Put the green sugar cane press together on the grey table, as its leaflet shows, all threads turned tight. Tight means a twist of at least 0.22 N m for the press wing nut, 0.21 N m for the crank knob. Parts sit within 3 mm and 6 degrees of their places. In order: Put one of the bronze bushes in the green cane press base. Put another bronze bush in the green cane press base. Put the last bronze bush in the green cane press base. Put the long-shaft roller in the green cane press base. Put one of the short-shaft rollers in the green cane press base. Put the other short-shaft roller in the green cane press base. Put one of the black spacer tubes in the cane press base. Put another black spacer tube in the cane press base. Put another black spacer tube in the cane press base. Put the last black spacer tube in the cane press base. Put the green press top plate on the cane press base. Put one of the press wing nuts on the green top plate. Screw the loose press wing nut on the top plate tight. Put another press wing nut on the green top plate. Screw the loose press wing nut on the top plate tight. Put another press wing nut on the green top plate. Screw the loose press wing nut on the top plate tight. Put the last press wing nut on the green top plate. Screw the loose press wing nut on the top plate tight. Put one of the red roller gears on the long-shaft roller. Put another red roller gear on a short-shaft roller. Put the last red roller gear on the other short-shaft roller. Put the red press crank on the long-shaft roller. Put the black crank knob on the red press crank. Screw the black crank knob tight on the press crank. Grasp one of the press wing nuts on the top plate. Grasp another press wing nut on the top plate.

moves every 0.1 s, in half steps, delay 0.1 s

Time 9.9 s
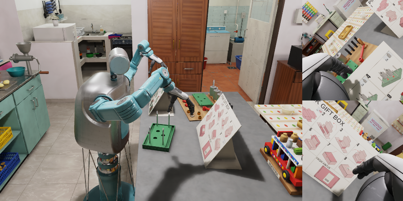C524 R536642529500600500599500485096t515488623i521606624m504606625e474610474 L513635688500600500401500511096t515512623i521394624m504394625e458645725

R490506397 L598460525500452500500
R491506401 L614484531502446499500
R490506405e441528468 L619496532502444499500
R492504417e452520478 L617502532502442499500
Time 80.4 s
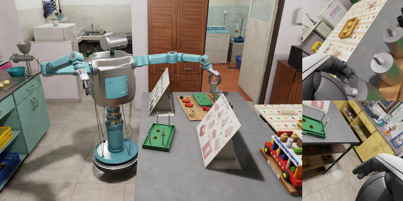C524 R394644615500600500546500411096t515488623i521606624m504606625e319623660 L636680741500600500408500539048t515485624i525423625m506422625e548632780

hold
hold
L493476496
L484458488500498500500
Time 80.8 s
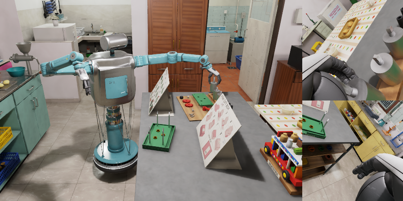C524 R394644615500600500546500411096t515488623i521606624m504606625e319623660 L636680741500600500408500539048t515485624i525423625m506422625e548632780

L472440474500494500500
Re501500502 L461434463502492499500e495474518
L447434450500490500500e494476516
L436440441500488500500e494478510
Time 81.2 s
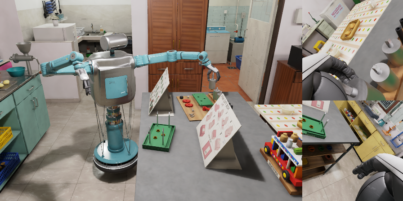C524 R394644615500600500546500411096t515488623i521606624m504606625e319622660 L631670736500600500407500536048t515485624i525423625m506422625e547629783

L432444436500488500500e496478499
L432448436500488500500e495476491
L431448436500488500500e499476480
L430450434501488502500e496468470
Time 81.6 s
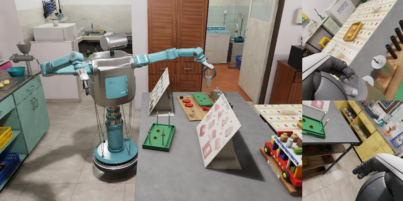C524 R394644615500600500546500411096t515488623i521606624m504606625e319622660 L617659722500600500404500527048t515485624i525423625m506422625e546624784

L430450434501486502500e494462462
L431448436500486500500t504467491i497517497e494462456
L431450436500488500500e490460455
L431450436500488500500
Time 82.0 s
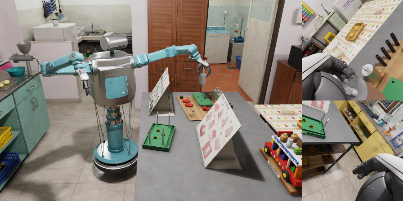C524 R394644615500600500546500411096t515488623i521606624m504606625e319622660 L602649708500600501402500517048t515485624i525423625m506422625e545617777

L432450436500488500500
L432450434500488500500
L431450436501486502500
L431448436501486502500e466458430
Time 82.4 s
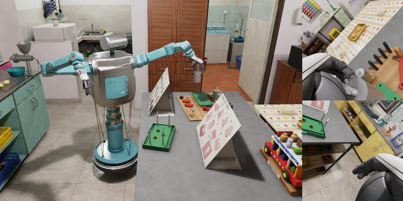C524 R394644615500600500546500411096t515488623i521606624m504606625e319622660 L588640694500600501400500508048t516485624i524422626m506422625e542609765

L432448436500488500500e461460428
L431448436500488500500e455464427
L431452436500488500500e450470425
L433452438500488500500e444476424
